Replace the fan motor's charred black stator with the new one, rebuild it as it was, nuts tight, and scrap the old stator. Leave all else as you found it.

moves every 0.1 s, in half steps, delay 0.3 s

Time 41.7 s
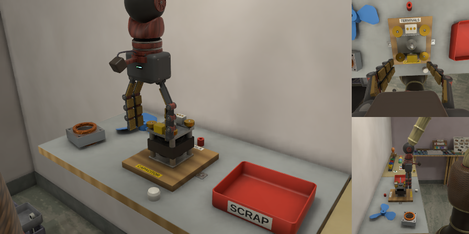C522 R488574420501600501576500435098e452420370

R563492564
R547494525
R513496469
R471494432
R436492415
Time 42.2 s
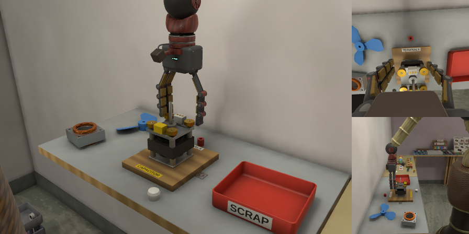C522 R506575441500600499576500435098e461432381

R424494401
R424494401
R427496404
R434498427
R451496469
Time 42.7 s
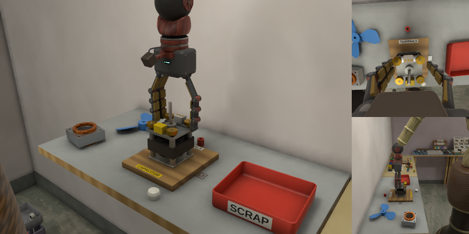C522 R499575428501600501576500435098e457424373

R486496521
R528500561
R561502582
R575498589
R576494596
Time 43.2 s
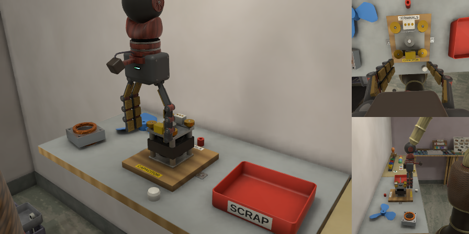C522 R486574416501600501576500435098e451419368

R571496587
R566492564
R550492525
R513496469
R469494433
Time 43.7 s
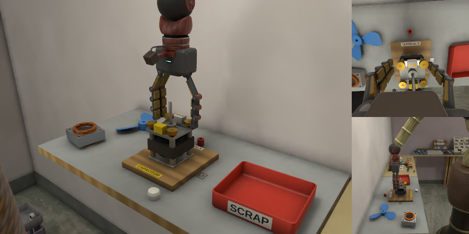C522 R503575437500600499576499435100e460430379

R435492413
R423492400
R424494401
R428498406
R436498429
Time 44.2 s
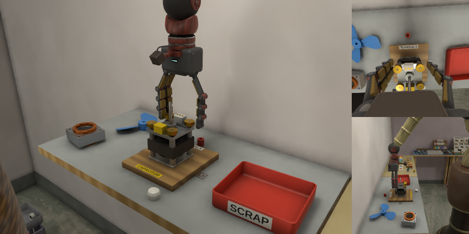C522 R503575433500600500576500435099e459427376

R451498469
R485496519
R528498561
R562500584
R576498587
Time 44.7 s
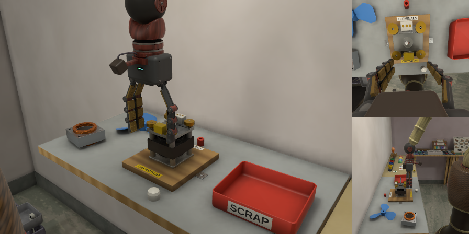C522 R486574415501600501576500435098e451418367

R575496594
R569496586
R563494564
R550494525
R513496469
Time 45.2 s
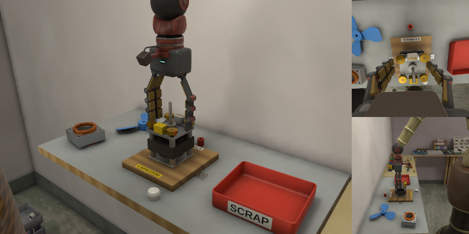C522 R499575433499600499576500435100e458427377

R471492432
R435492413
R423492400
R426494403
R430498407
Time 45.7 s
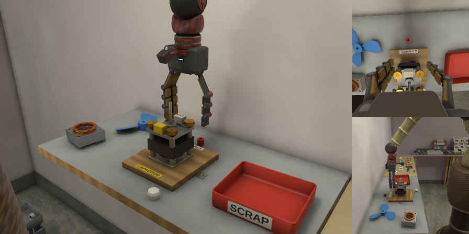C522 R507575437500600500576500435100e461430378

R438498432
R461498484
R497498535
R531500564
R553498571
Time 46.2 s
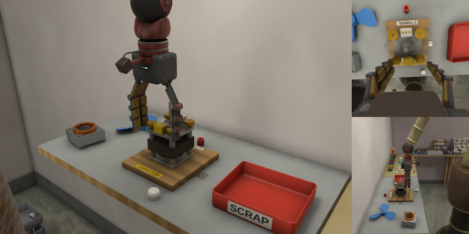C522 R489575416501600501576500435098e452419367

R564494577
R559496577
R556496568
R547494549
R527494521
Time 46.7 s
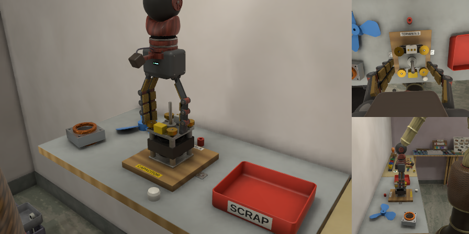C522 R496575429500600500576500435098e456425375

R491496473
R454494428
R430492404
R420494400
R436498423
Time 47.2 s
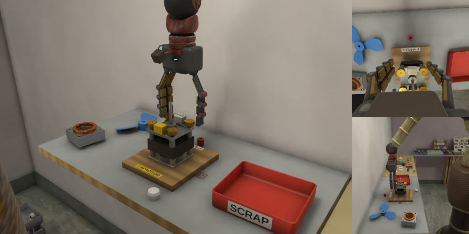C522 R504575438500600499576500435098e460430379

R468500462
R495498491
hold
hold
R487496495
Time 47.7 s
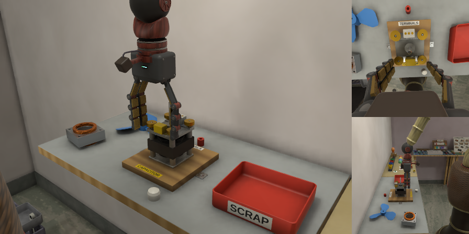C522 R489574419501600501576500435098e453420369

R482494501
R504496526
R540496553
R562498571
R565496584
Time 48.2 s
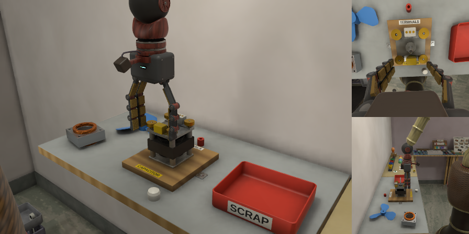C522 R488575419500600500576500435098e452420369

R559498577
R555496561
R541490539
R510494499
R470496446
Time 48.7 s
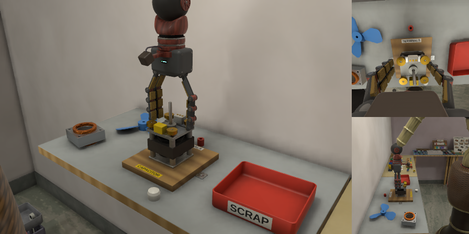C522 R500575434499600498576499435101e458428378

R442494415
R424494401
R422496408
R441498440
R467498481
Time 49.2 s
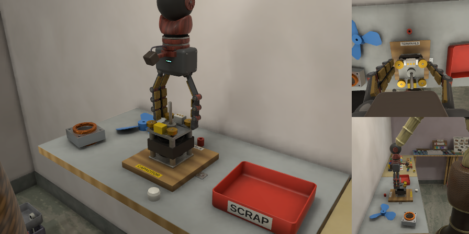C522 R499575431500600500576500435098e458426375

R507498526
R541500554
R562498571
R564494582
R557496575
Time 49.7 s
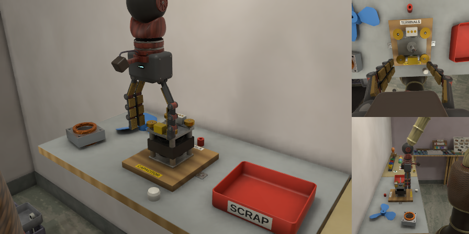C522 R488575420500600500576500435099e452421370

R555494561
R541492539
R511494501
R471498448
R442494415
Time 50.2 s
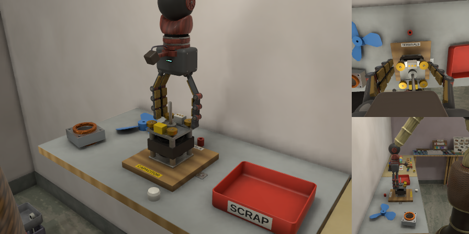C522 R503575437500600499576500435099e460430379

R421494398
R422494408
R441498440
R467498481
R507500526
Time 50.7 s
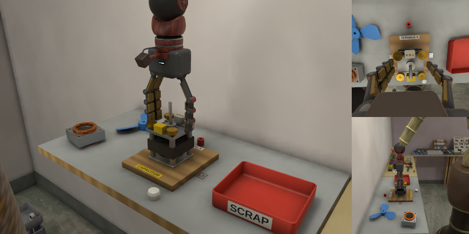C522 R495574426500600501576500435098e456423372

R541498554
R562496571
R564494582
R557496575
R554496562
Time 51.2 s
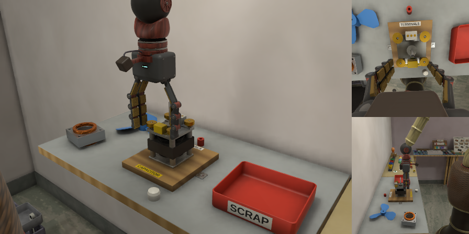C522 R491575422500600499576499434100e454422372

R541492539
R511494501
R471496448
R440494416
R423494400
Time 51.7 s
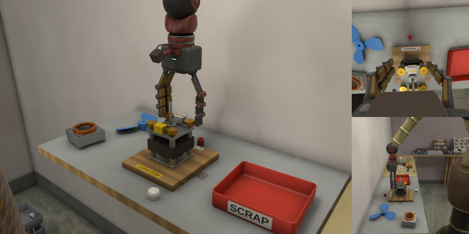C522 R505575439500600499576500435098e460431380

R424494407
R442498442
R467498481
R507500526
R540498553
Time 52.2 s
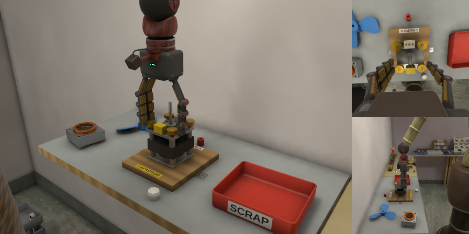C522 R491574422501600501576500435098e454421370

R562496571
R564494582
R559496577
R554496562
R542492540
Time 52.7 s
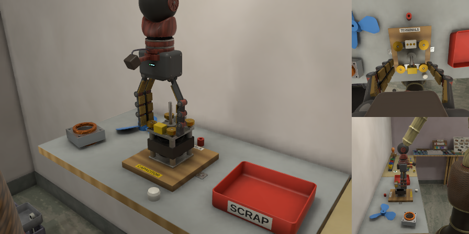C522 R494575427500600500576500435098e455424374

R511494501
R470496449
R440492416
R423492400
R424496407
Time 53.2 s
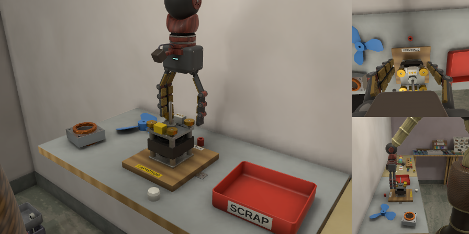C522 R505575439500600499576500435098e460431379

R441498440
R467498481
R509498527
R541500554
R562498571
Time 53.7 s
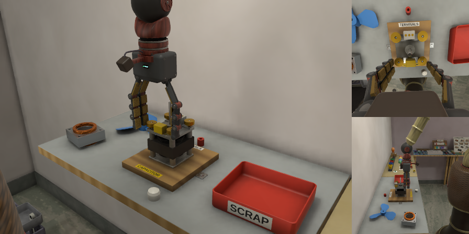C522 R489574419501600501576500435098e452420369

R564496580
R557496575
R554494562
R541492539
R510496499
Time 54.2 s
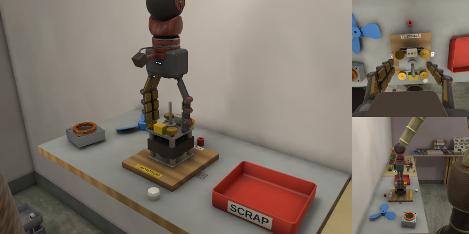C522 R497575431500600500576500435098e457426376

R471496448
R442494415
R423492400
R424496407
R441498440
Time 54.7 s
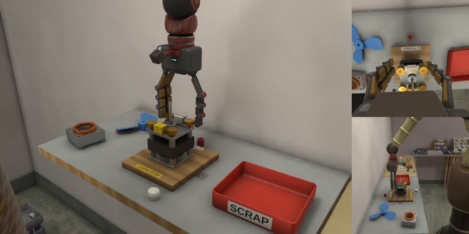C522 R503575436500600500576500435098e459429378

R467500481
R507498526
R541498554
R560496570
R561496577
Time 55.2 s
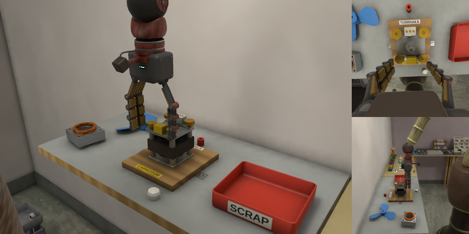C522 R487574419501600501576500435098e452420369

R557496572
R555494564
R543492542
R522496512
R509496492
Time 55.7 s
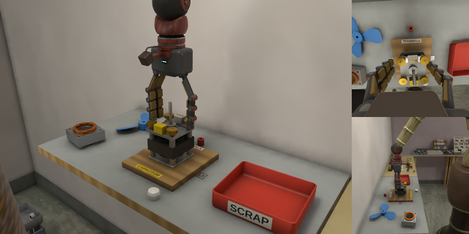C522 R500575434499600499576500435101e458428377

hold
hold
hold
hold
hold
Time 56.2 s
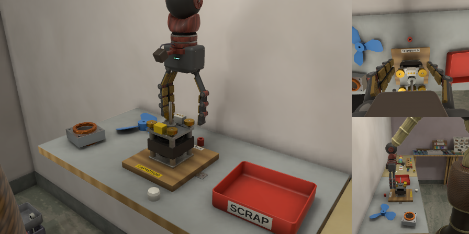C522 R506574439500600500576500435098e461431379

R499484496
R499466496500498500500
R502436496500490500500
R500414494500480500460
R502404490500460500460
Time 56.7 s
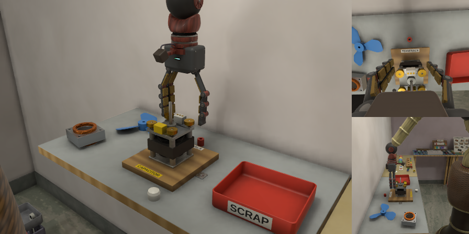C522 R506574439500600500576500435098e461431379

R501410486500440500460
R504432483500428500500
R505454485499424501460
R505474485499422501460
R505484487500420500460
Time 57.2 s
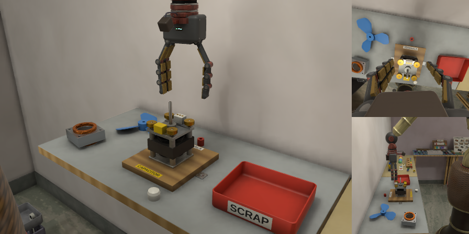C522 R506555438500600501590500457096e456420372

R502492482500418500461
R502498482500418500500
R502504482500420500500
R502512482500420500500
R504522483500420500500
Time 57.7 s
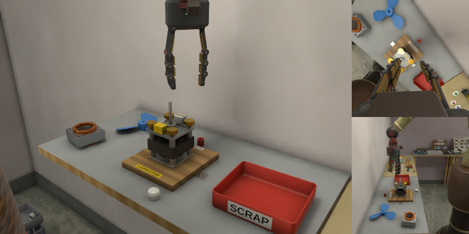C522 R508549434500600500597500524056e455416368

R502534485500422500500
R501556486500432500500
R502572487500444500500
R502572490500466500500
R500556494500484500500
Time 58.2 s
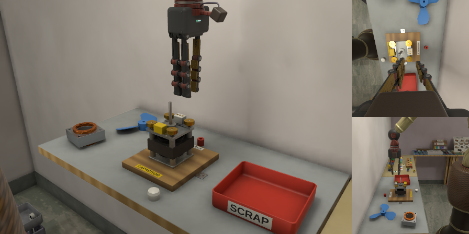C522 R509554431500600500559500581035e457417368

R499538496
R496524496501500499482
R500510497
hold
R500496497
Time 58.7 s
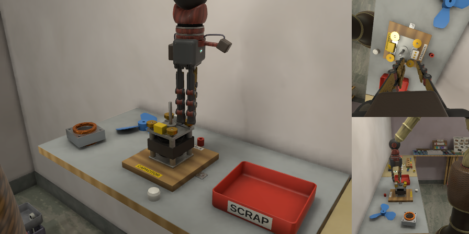C522 R509570429499600499535501594035e461425373

hold
hold
hold
hold
R499496496500500500492
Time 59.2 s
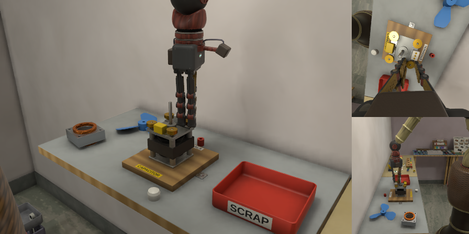C522 R509572429500600500535500594024e462426373

hold
hold
hold
hold
hold
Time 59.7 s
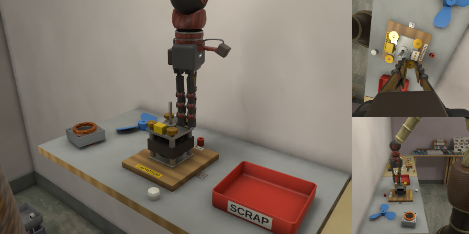C522 R509572429500600500535500594022e462426373

R499494496
R500490497
R500486497
R500484497
R499482499
R499484499
R500484497
R500484497
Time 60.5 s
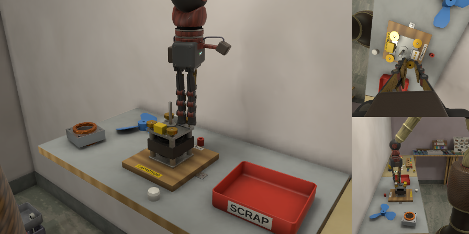C522 R509570429500600500535500594022e461425373

R500486497
hold
hold
hold
hold
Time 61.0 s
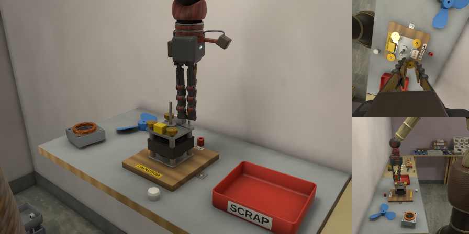C522 R509567429500600500535500594022e460424372

R506488500
R514482506
R537482520
R556492533
R577506546
R580524549
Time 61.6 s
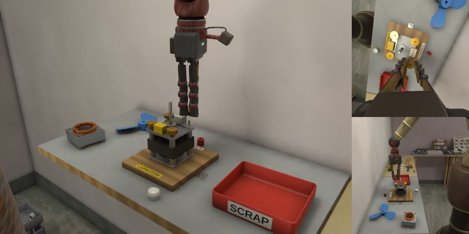C522 R511565431500600500535500594022e461423372

R569552543
R552576531
R533594519
R521598511
R510588505
